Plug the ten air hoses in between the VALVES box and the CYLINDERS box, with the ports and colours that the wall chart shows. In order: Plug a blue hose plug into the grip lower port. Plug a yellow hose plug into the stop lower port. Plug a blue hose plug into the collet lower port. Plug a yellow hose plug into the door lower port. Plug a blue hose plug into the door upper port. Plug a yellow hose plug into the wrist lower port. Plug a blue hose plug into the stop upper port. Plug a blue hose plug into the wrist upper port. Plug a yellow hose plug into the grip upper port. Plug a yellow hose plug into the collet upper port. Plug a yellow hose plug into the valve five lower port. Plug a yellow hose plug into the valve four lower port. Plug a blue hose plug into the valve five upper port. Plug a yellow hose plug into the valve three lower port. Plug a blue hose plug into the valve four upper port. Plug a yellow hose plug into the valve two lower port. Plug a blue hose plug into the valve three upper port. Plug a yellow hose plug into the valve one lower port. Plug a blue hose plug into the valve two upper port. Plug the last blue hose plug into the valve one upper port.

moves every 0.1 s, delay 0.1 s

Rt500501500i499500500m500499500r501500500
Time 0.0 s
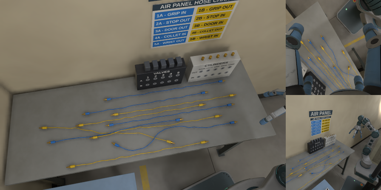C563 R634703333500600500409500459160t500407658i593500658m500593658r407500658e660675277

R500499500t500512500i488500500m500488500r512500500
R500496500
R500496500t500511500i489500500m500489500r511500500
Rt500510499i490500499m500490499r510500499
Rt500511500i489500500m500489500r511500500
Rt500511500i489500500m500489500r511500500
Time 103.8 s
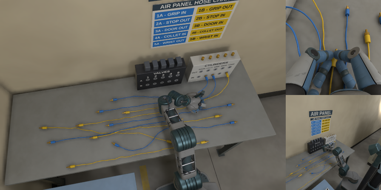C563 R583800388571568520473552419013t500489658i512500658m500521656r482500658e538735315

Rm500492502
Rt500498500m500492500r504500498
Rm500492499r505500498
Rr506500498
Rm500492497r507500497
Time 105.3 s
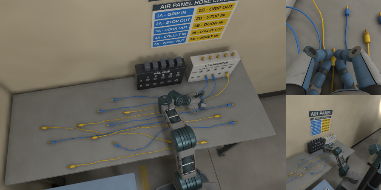C563 R583800388571568520473552419014t500485658i515500657m500518658r482500658e538735315

Rm500487494
Rr514500494
R501501500m500486493
R501498500r515500493
R501495500m500485493
R501491500m500485492r516500492
R501489501500497500500
R501490501500493500500m500484492r517500492
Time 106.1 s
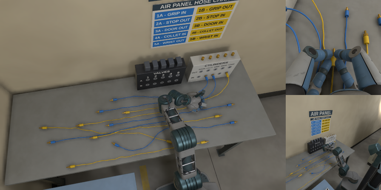C563 R583798388570568520473552419014t500485658i515500657m500518658r482500659e539734314

R501490503500487500500r517500491
R502489506500481500500m500483491r518500491
R503488509500476500500
R503489512500472500500m500482491r519500490
R503492514500470500500
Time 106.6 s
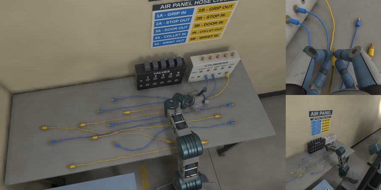C563 R584792392561568541500551414014t500485658i515500657m500518658r482500659e545726300

R503494514500469501500
R503494515500469501500m500481490r520500489
R504495516500469501500
R504497517500469501500m500480490
R504497518500469501500r521500489
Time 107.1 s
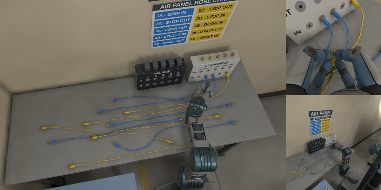C563 R585789400530569566545551427014t500485658i515500658m500518658r482500658e557723290

R504497519500469501500m500480489
R504497521501468501500m500479489r522500488
R503498523501472501500
R502499526500478501500m500478488
R500500526500486501500
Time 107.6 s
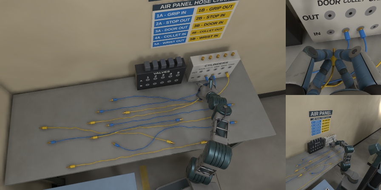C563 R585788412493569572576551459014t500485658i515500658m500518658r482500658e573723300

R500502522r523500487
R499501515m500477488
R499501507m500477487r524500487
hold
R500500500m500477487r524500486
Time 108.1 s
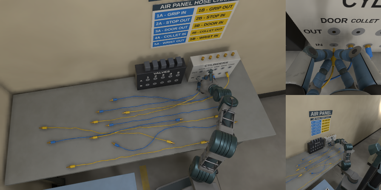C563 R585788420486569572578552466014t500485658i515500658m500517658r483500658e577725307

Rm500476487
Rm500476486r525500486
R500500500500499500500
R500501503500497500500m500475486r525500485
R500501505500496500500r526500485
R500501506501497500500m500475485
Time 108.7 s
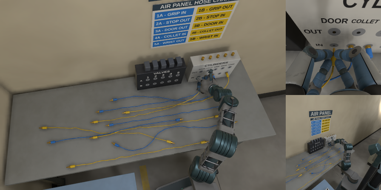C563 R585789421484568571579552468014t500485658i515500658m500517658r483500658e578725308

R499500506
R499499506500499500500m500474485r526500484
R499499505r527500484
R499499503
Rm500473484
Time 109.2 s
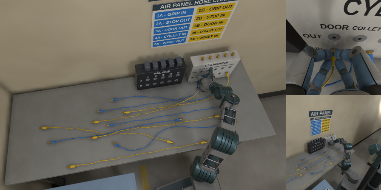C563 R585788423483568571580552470014t500485658i515500658m500517658r483500658e579726310

R499500502r528500483
hold
hold
R499500504m500472483
R499500506r529500482
R499500506
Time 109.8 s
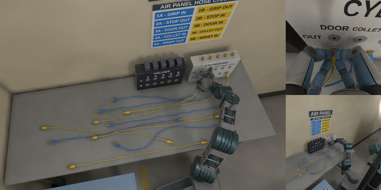C563 R584788424483568571580552470013t500485658i515500658m500517658r483500658e580726311

R499500505501500500500
R498500505m500471482
R498500506r530500481
R498500506502500500500
R498501506
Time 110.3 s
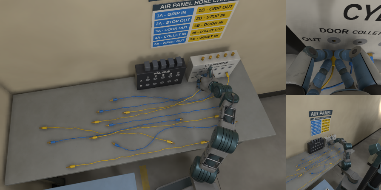C563 R584788425483568571580552470013t500485658i515500658m500517658r483500658e580727312

Rm500470482
R498501506m500470481r530500481
R498501506r531500481
R498500506r531500480
hold
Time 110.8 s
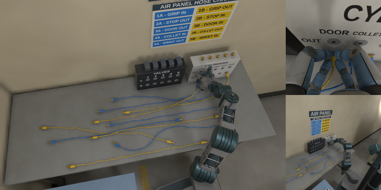C563 R584788425483568571580552470013t500485658i515500657m500517658r483500658e580727312

R498501506502500501500m500469480
hold
Rr532500480
Ri502500501
Rm500468480r532500479
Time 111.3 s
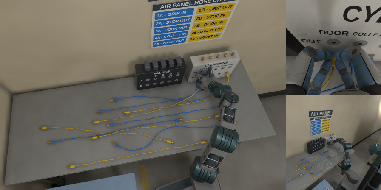C563 R584788426482567572580553470013t500485657i514500657m500517658r483500658e580727312

hold
R499501504504500500500t500494500i507500501m500472481r528500480
R499501502509500502500t500493500i509500501m500473480
R500501500514500503500t500485500i518500501m500481483r519500483
R500501499516500504500t500485501i518500502m500483484r517500484
R500500499513500503500t500486501i518500502m500485485r515500485
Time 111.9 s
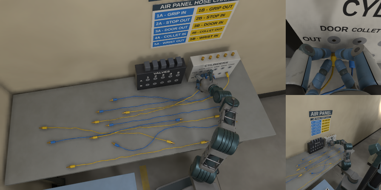C563 R584789425480554582578560480021t500476656i521500655m500516654r485500654e580726310

R500499499507500502500t500488502i517500503m500488489r512500489
R500498500i516500503m500489491r510500491
Rt500497501i504500502m500499501r500500501
Rt500504499i495500499m500501502r497500504
Rt500509498i488500497m500503504r496500506
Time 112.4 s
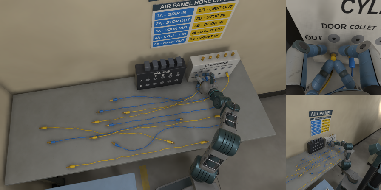C563 R584788425479548585577562484026t500469656i528500655m500514651r487500650e581726309

Rr498500503
Rr498500501
Rt500497502i507500504m500512505r486500505
Rt500496503m500515506r483500506
Rm500514505r482500506
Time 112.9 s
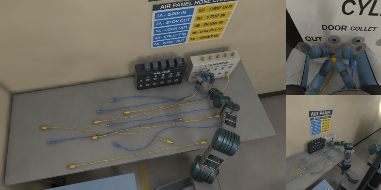C563 R584788425479548585577562483030t500474656i523500656m500523656r478500656e580726309

Ri505500502m500506502
Ri505500502r499500501
Rt500498501i506500502m500501500r503500499
R500497498r504500499
R501492494i507500502r503500499
R503483486497500499500
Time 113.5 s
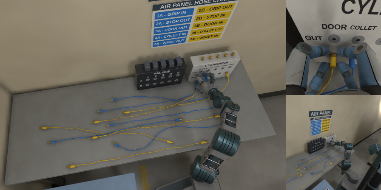C563 R584787424479548585577562483037t500472658i527500657m500529658r471500658e580725308

R504475478492500498500i501500500m500499500
R497473470491507498500i498500500
R486478463494518499500t500501500
R473486458496526499500
R467493455496530499500
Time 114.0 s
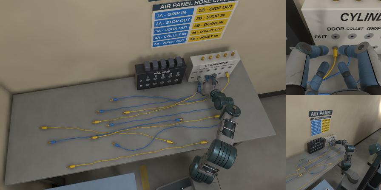C563 R582776409494557582573558465037t500472658i528500658m500528658r472500658e564722286

R467499455495532500500
R467502456496533501500t500502500i498500500m500498500r502500500
R467504458496534501500
R466506459496534500500
R464508460496534501500
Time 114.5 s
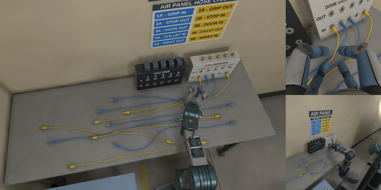C563 R566777387536563569540556427033t500475658i526500658m500527658r474500658e545722274

R464511460497534501500
R466515462497531501500
R468519466497527501500
R477520475498522501500
R485520484499517501500
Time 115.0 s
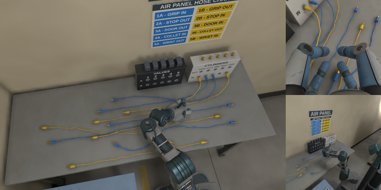C563 R549784366563567538495553415032t500475658i526500658m500526658r474500658e526728286

R493514492499510501500
R498506497499504500500
hold
hold
hold
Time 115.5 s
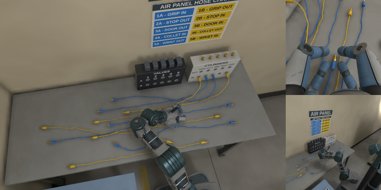C563 R547788363567568530484552416032t500475658i526500658m500526658r474500658e522730290

R501507503500501500500
R503514505
R502519504500501500500e495505502
R500519501e490510496
R499515499e490511495
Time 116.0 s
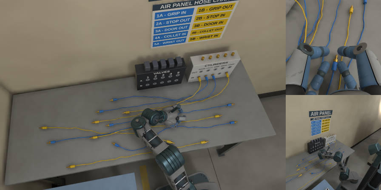C563 R547795365568568528483552416032t500475658i526500658m500526658r474500658e520733291

R500510500e494508496
R500505505e496506503
R498502509
R498500506
R498500500
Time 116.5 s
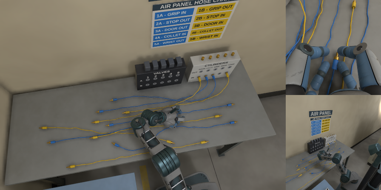C563 R547799367568568528483552416032t500475658i526500658m500526658r474500658e518736292

R497502496
R497504496t500506500i494500500m500494500r505500500
R499505498
R500504499t500506500i494500500m500494500r505500500e497504499
R500504500t500506500i494500500m500494500r505500500e497505499
